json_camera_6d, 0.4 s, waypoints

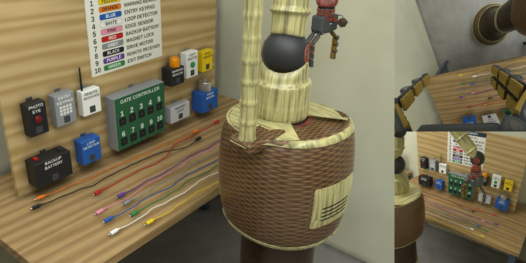R 463 -260 1825, 0 90 43, -79 26 -55, 132. Base. Camera 1733, 0 -90 -43
{"arm": {"position": [0.463, -0.260, 1.825], "rotation": [0.614, 0.338, -0.713, -0.789, 0.264, -0.554], "gripper": 0.132}, "base": [0.000, 0.000, 0.000]}

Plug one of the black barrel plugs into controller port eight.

{"arm": {"position": [0.463, -0.260, 1.825], "rotation": [0.614, 0.338, -0.713, -0.789, 0.265, -0.554], "gripper": 0.132}, "base": [0.033, -0.084, -0.001]}
